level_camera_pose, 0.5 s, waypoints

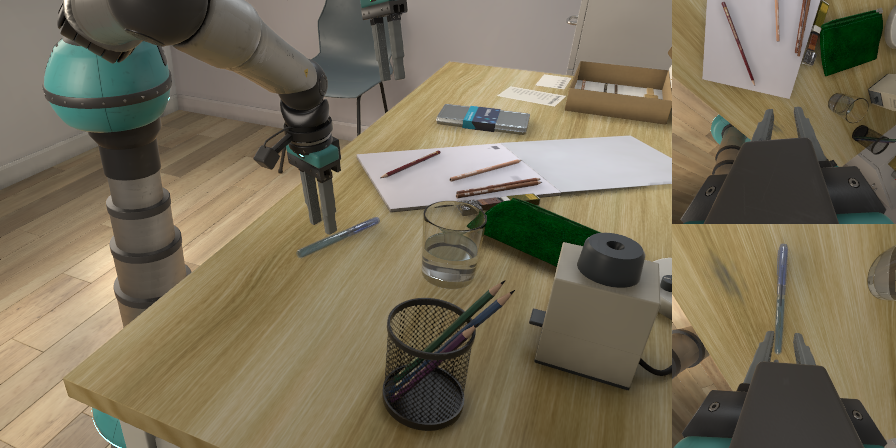R -18 446 785, 12 99 9, 63 0 -78, 29. L 102 273 1016, 16 96 -23, 54 -28 -79, 30. Camera 504, 0 50 87, 100 -1 0
R496612446512599509563500422029 L526568504516596477554472421030

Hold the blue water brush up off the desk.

R495615448513599510564499423029 L526569503517596477555471422030
